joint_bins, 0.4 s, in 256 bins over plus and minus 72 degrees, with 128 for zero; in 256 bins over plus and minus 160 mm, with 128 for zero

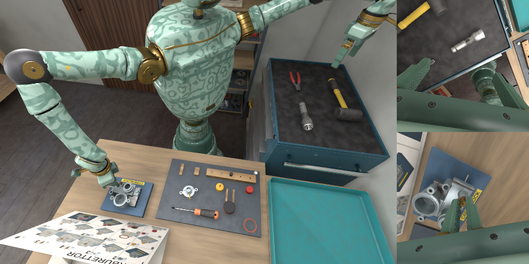R joints 0 117 -62 118 99 -24 115, 177 -541 114, -1 0 -100, -99 14 1, 12. L joints 139 54 -115 87 161 -130 77, 458 361 476, 0 0 -100, 0 -100 0, 110. Torso joints 393. Base. Camera 637 -446 867, -48 36 -80, 60 80 0

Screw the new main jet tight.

128 128 128 128 128 128 128 63 128 128 128 128 128 128 128 255 128 128 128 128
